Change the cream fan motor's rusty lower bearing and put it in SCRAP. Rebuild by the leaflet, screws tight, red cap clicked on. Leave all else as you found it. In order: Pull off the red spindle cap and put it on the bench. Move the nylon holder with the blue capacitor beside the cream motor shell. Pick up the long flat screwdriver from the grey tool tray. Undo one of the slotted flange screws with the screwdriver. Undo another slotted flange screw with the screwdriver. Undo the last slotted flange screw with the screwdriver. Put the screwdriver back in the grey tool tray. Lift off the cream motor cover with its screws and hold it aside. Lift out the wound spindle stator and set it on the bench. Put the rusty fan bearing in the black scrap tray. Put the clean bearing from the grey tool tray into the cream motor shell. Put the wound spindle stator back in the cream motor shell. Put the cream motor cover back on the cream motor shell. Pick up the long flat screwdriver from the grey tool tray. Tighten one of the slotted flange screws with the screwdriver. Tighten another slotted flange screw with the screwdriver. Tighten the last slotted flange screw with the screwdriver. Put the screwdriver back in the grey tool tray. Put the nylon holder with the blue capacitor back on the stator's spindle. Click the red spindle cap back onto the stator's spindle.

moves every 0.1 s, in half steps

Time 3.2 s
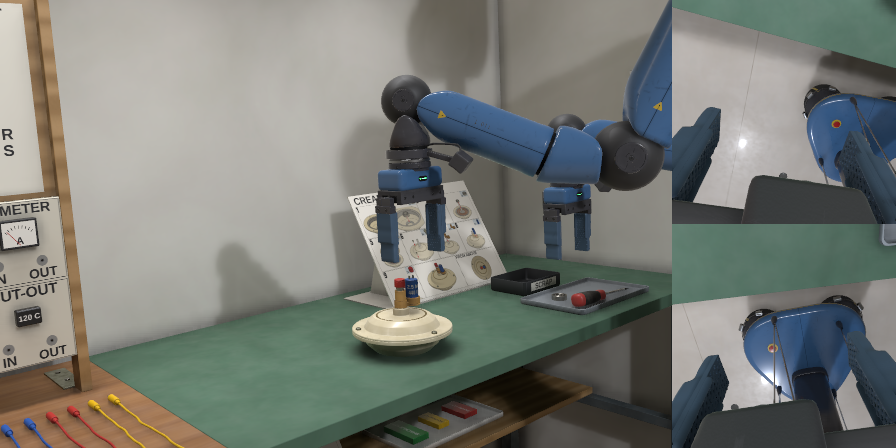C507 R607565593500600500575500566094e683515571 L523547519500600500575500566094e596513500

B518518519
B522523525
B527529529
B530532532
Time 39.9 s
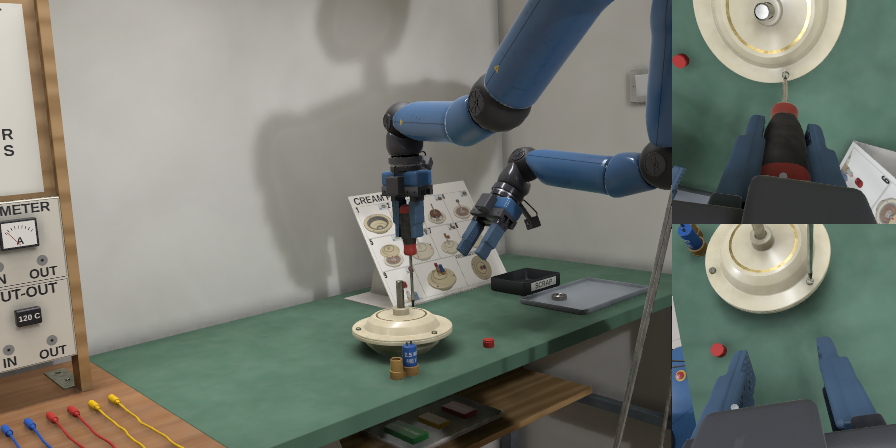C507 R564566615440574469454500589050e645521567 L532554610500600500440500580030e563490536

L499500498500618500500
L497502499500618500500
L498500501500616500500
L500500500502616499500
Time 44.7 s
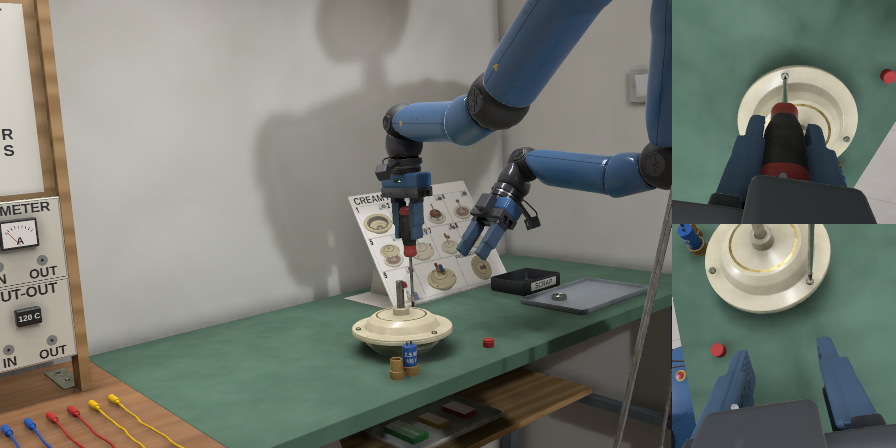C507 R564566615440574469454500589050e645521567 L532555610500600500569500428030e563489537

hold
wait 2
L500500500
L499506498500486500500
L499510498500466500500
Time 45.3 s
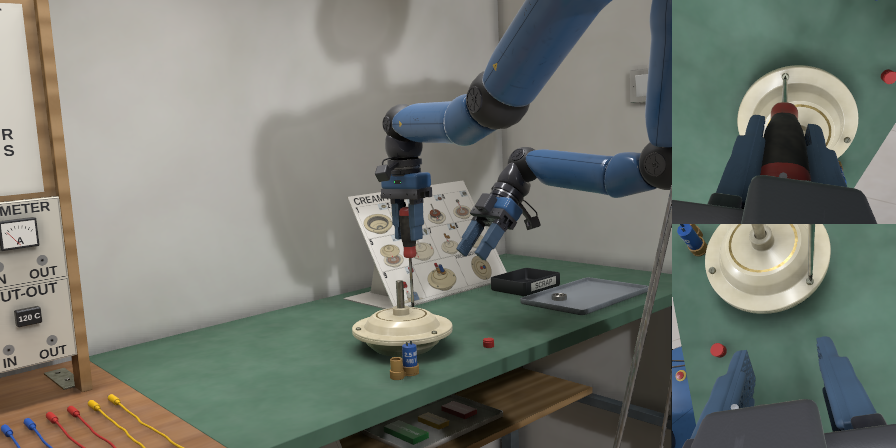C507 R564566615440574469454500589050e645521567 L532555610500600500571500430030e562489537

L500506500500432500500
L500502500500400500500
L499502498500384500500
L499502498500382500500
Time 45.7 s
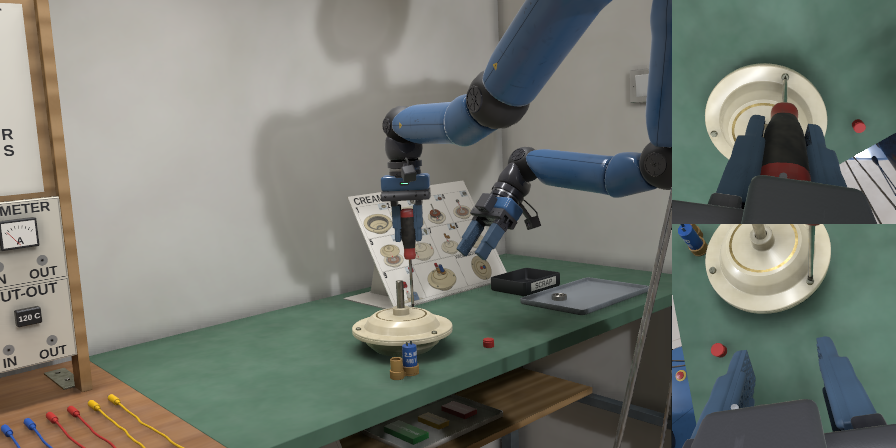C507 R564566615440574469454500589050e645521567 L532556610500600500600500490030e562489537

L500502500500382500500
L500502500500382500500
L500502500500382500500
L500502500500382500500
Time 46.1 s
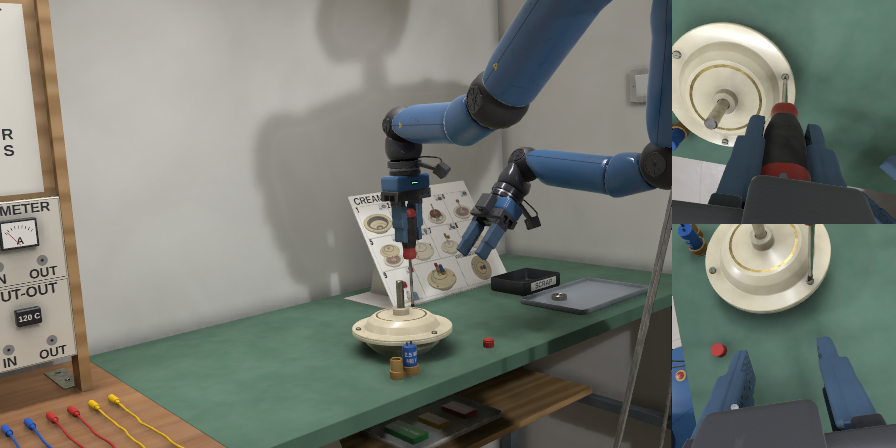C507 R564566615440574469454500589050e645521567 L532556610500600500577500563030e562489537

L500502500500382500500
L502502499500382500500
L502502499501382502500
L502502499501382502500
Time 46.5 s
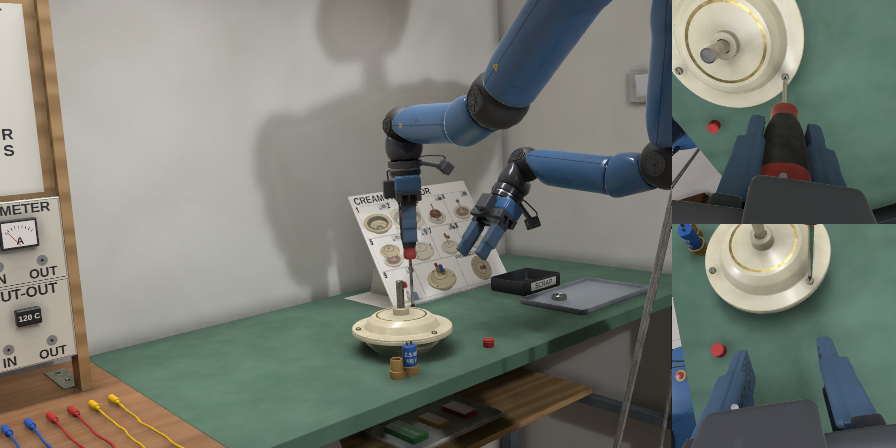C507 R564566615440574469454500589050e645521567 L532556610500600500488500599030e562489537

L500502500500380500500
L500502500500382500500
L500500500500382500500
L500496500500392500500
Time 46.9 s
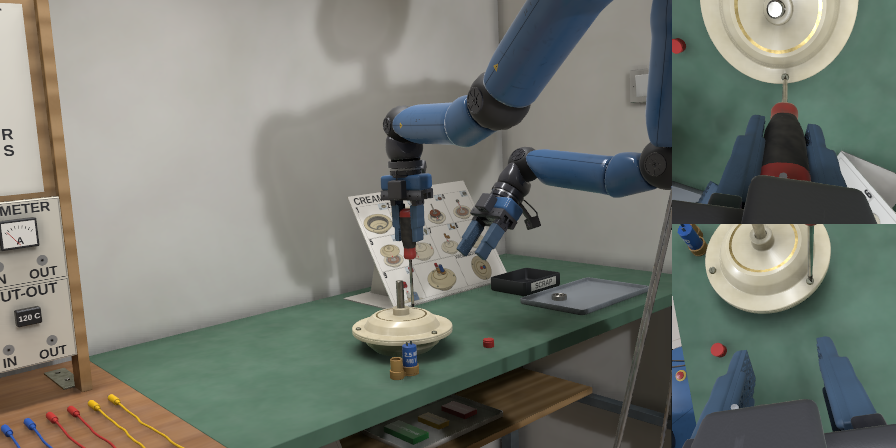C507 R564566615440574469454500589050e645521567 L532556610501600500421501562030e562489537

L500490500500450500500
L500482500501514502500
L502486499501568502500
L502496499500602500500
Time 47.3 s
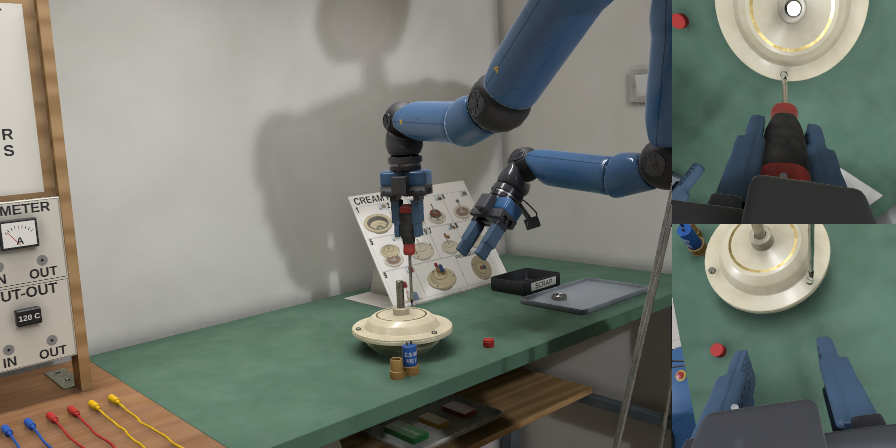C507 R564566615440574469454500589050e645521567 L532554610500600500415500553030e563490536

L500498500500614500500
L497498499500616500500
L499500498500618500500
L500500500500618500500
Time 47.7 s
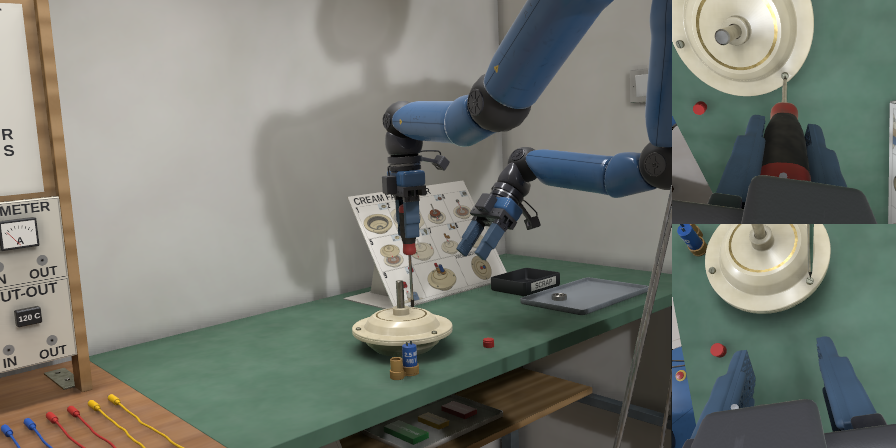C507 R564566615440574469454500589050e645521567 L532554610500600500486500599030e563490536

L500500500500616500500
L500500500500616500500
L500500500500618500500
L500500500500618500500
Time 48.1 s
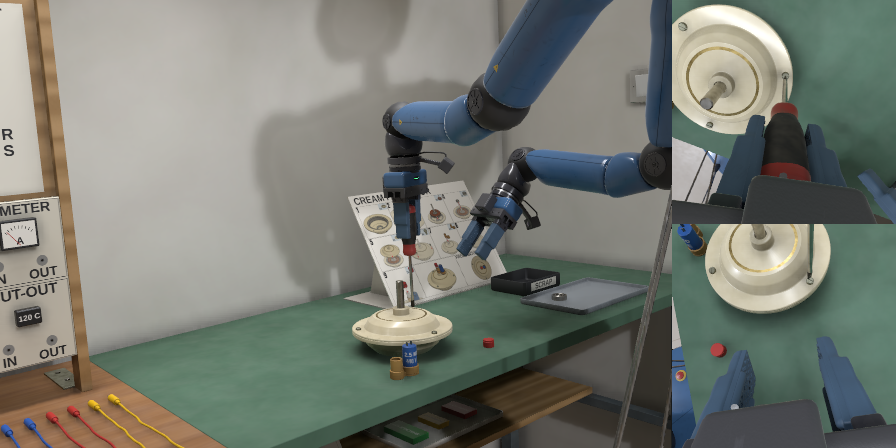C507 R564566615440574469454500589050e645521567 L532554610500600500569500573030e562490536

L498502501500616500500
L500502500500616500500
L501500502500616500500
L501500502500610500500
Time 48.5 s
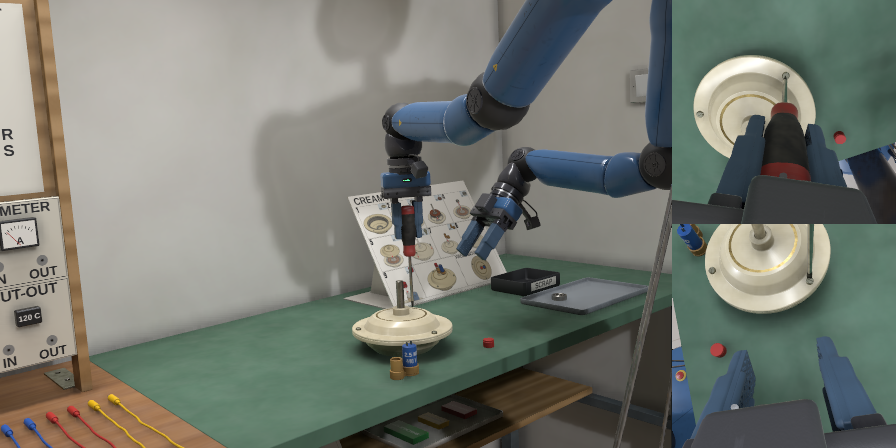C507 R564566615440574469454500589050e645521567 L532554610500600500600500493030e562489537

L500500500502568499500
hold
L500498500500504500500
hold
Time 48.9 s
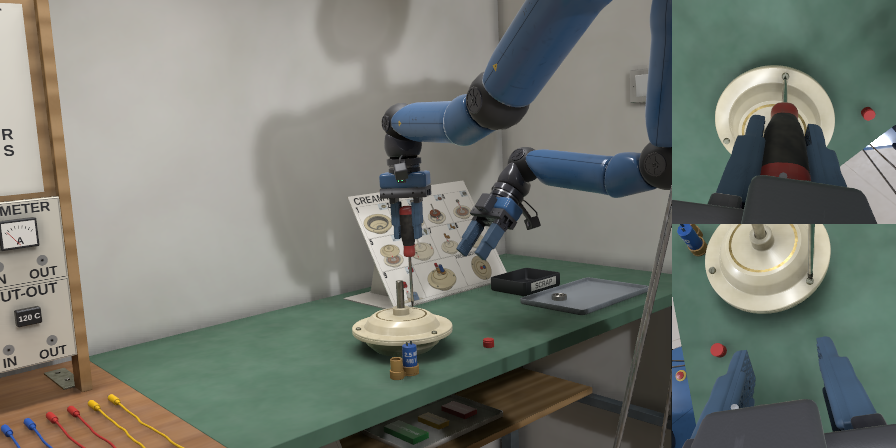C507 R564566615440574469454500589050e645521567 L532555610501600500593499463030e562489537

hold
L502500499
L502502499501498502500
L502506499500486500500
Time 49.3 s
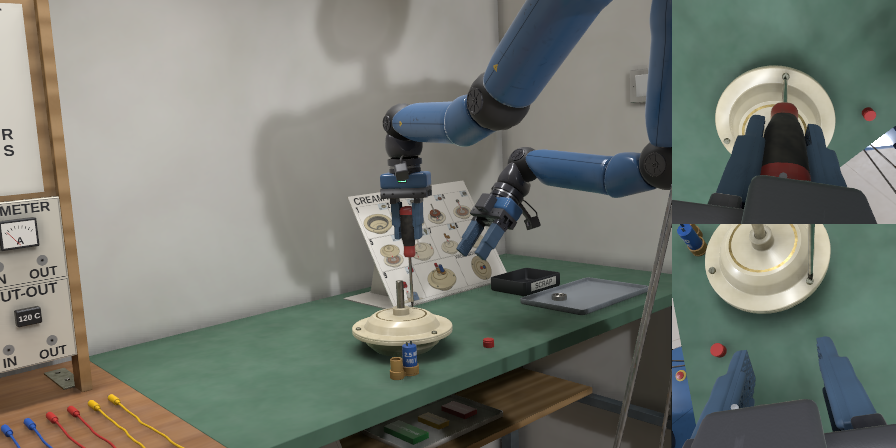C507 R564566615440574469454500589050e645521567 L532555610500600500593500463030e563489537

L500510500500466500500
L499508498500432500500
L499504498500400500500
L499504498500384500500
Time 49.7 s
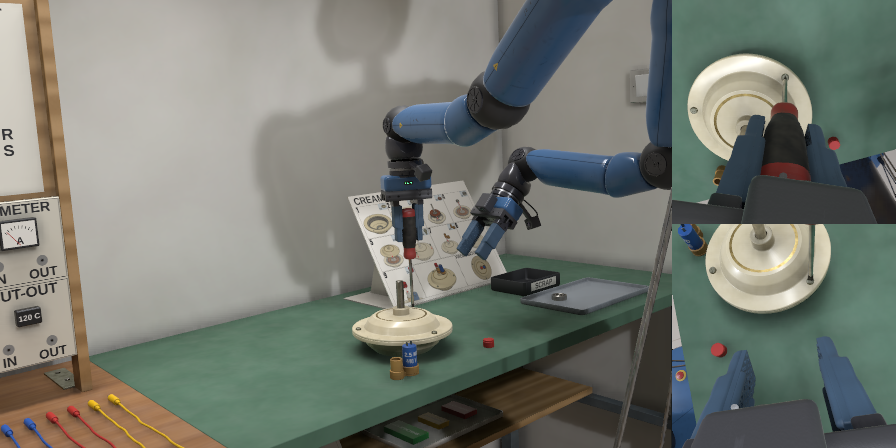C507 R564566615440574469454500589050e645521567 L532556610500600500599500512030e562489537

L499504498500382500500
L499504498500382500500
L501504497500382500500
L501504497500382500500
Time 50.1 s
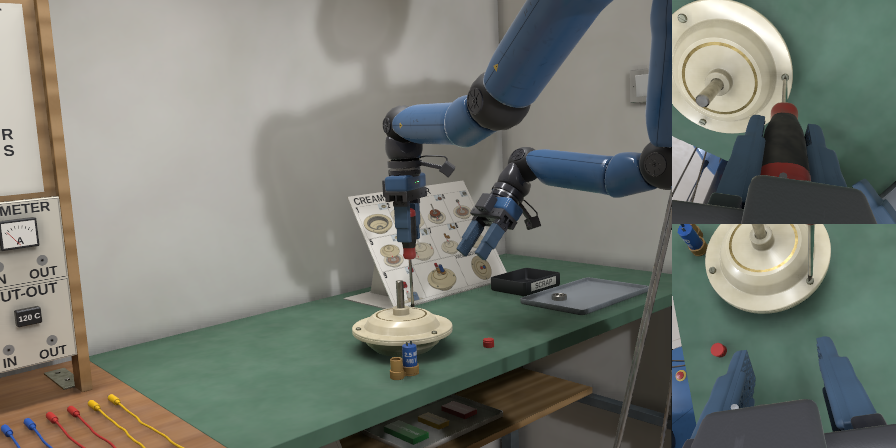C507 R564566615440574469454500589050e645521567 L532556610500600500543500590030e562489536

L501504497500382500500
L502504499500380500500
L502502499500380500500
L502500499500382500500
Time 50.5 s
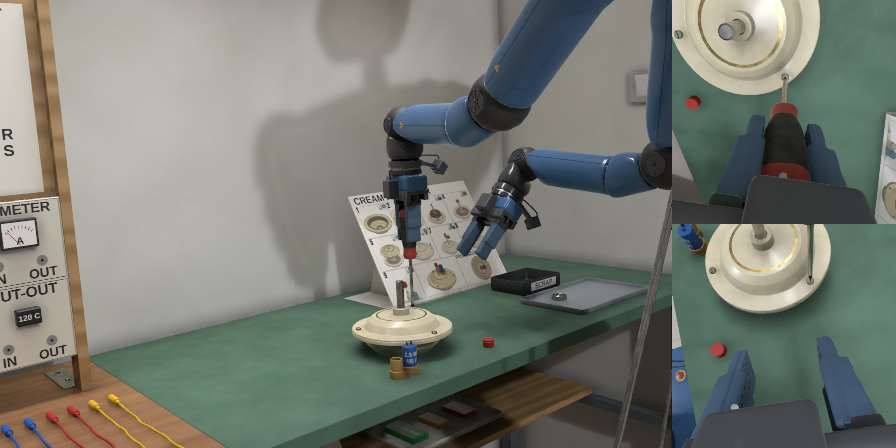C507 R564566615440574469454500589050e645521567 L532556610500600500456500590030e563490536

L500498500500394500500
L500490500500450500500
L500484500500514500500
L500488500500568500500
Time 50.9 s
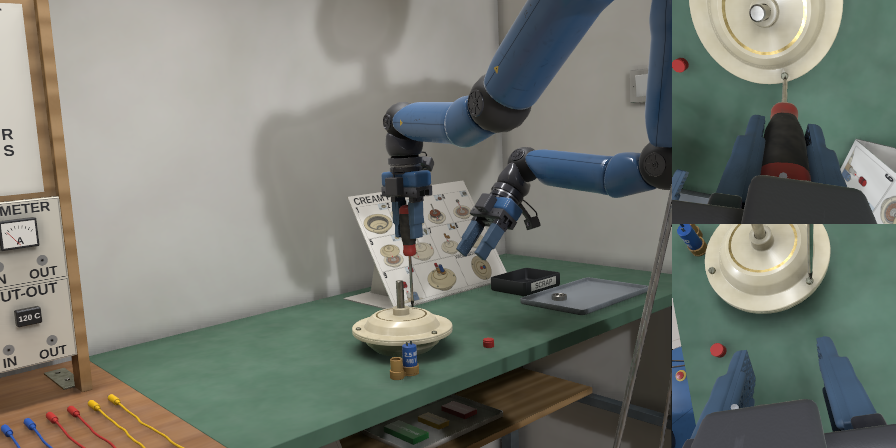C507 R564566615440574469454500589050e645521567 L532554610500600500439500579030e563490536

L499494498500602500500
L500498500500614500500
L500500500500616500500
L498500501500616500500
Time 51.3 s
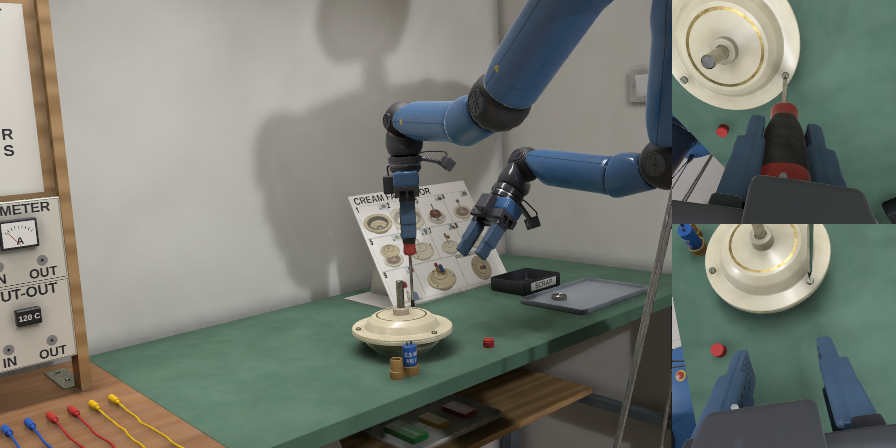C507 R564566615440574469454500589050e645521567 L532554610500600500521500598030e563490536

L498500501500616500500
L500500500500618500500
L500500500500618500500
L500500500500616500500
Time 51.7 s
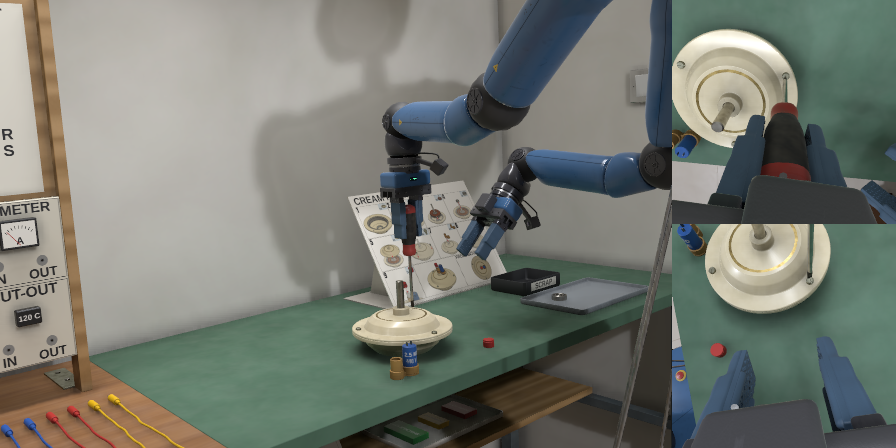C507 R564566615440574469454500589050e645521567 L532554610500600500584500555030e562489536

L501500502500616500500
L501500502500618500500
L501500502502618499500
L502500499502616499500
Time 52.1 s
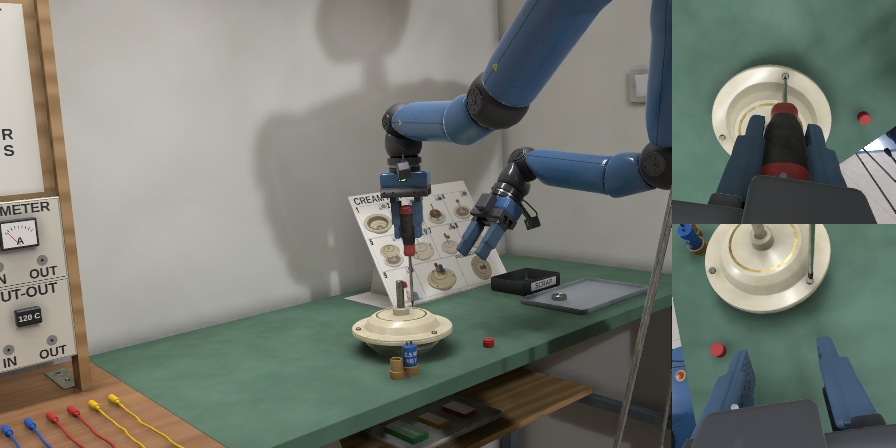C507 R564566615440574469454500589050e645521567 L532554610501600500591499459030e562489537

L502502499501608502500
L502500499501568502500
L500498500500524500500
hold
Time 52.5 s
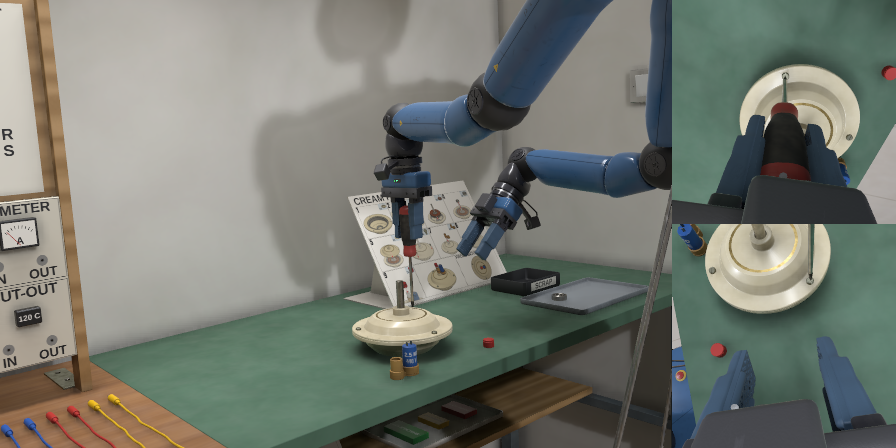C507 R564566615440574469454500589050e645521567 L532554610500600500567500426030e563489536

hold
L502500499500498500500
L502502499500496500500
L502506499500484500500
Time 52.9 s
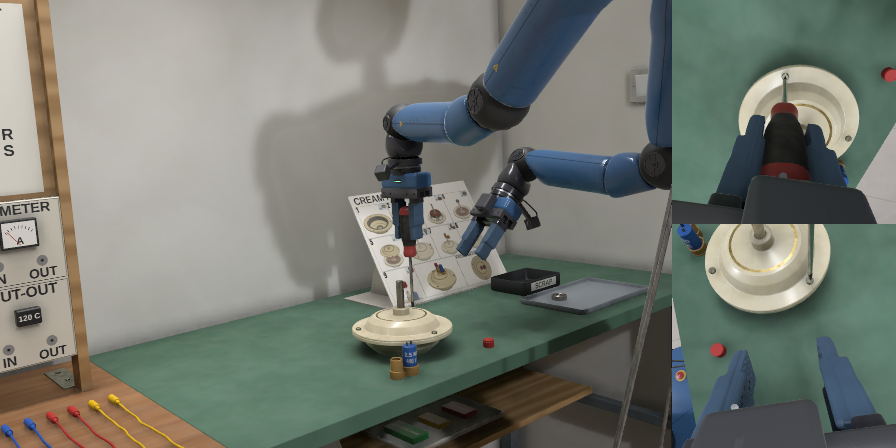C507 R564566615440574469454500589050e645521567 L532555610500600500568500427030e563489537

L500510500500466500500
L500508500500432500500
L499504498500398500500
L499504498500384500500
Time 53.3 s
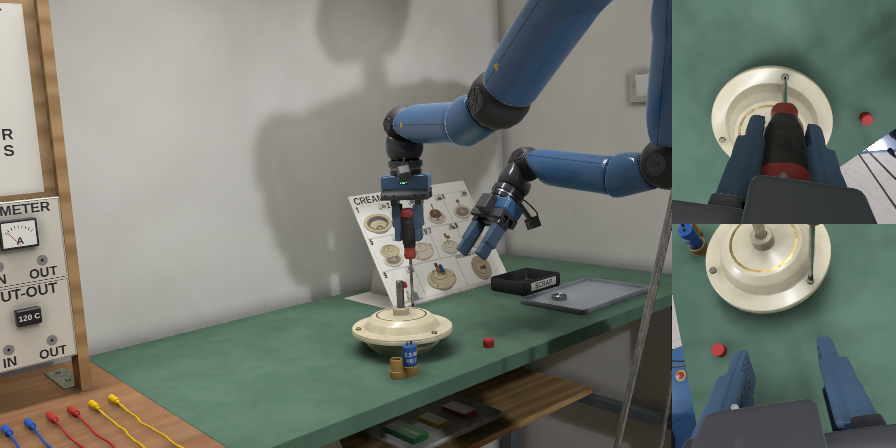C507 R564566615440574469454500589050e645521567 L532556610500600500595500468030e562489537

L499504498500382500500
L499504498500382500500
L499504498500380500500
L499504498500380500500
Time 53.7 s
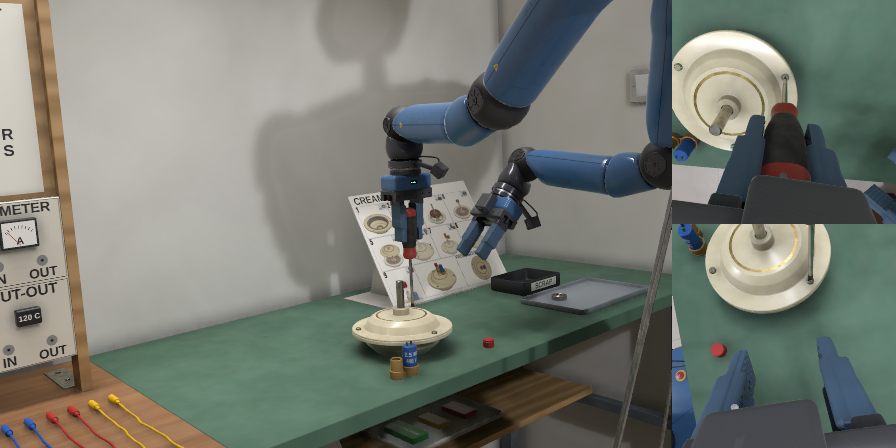C507 R564566615440574469454500589050e645521567 L532556610500600500578500563030e562489537

L499504498500382500500
L501504497500382500500
L501504497500382500500
L502504499500382500500
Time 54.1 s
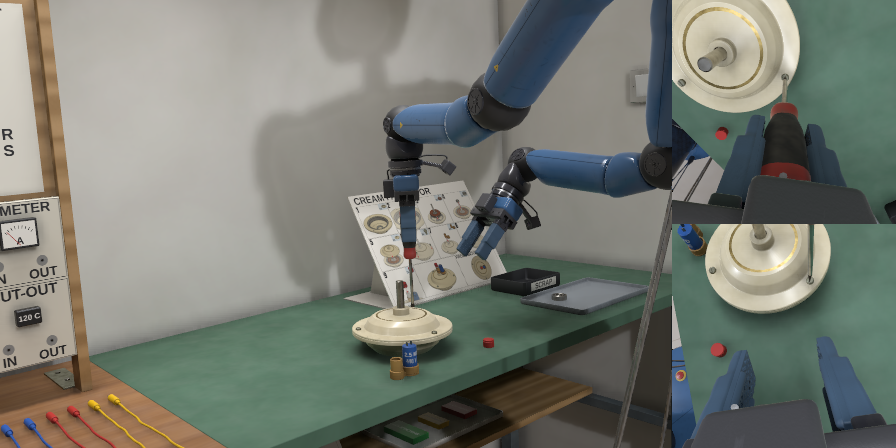C507 R564566615440574469454500589050e645521567 L532556610500600500500500600030e563490536

L502504499500380500500
L502504499500380500500
L500504500500382500500
L500502500500382500500
